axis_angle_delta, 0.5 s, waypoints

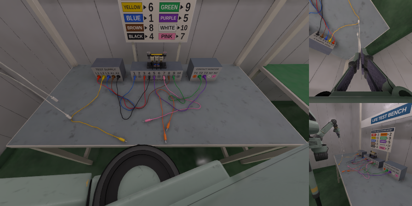R 627 342 410, 37 17 -91, -41 91 0, 3. Base. Head -18 52. Camera 227 -23 525, 59 -19 -79, -31 -95 0

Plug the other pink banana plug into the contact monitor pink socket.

position: 0.0 0.0 0.0; gripper: 0.0
base: 0.0 0.0 0.0
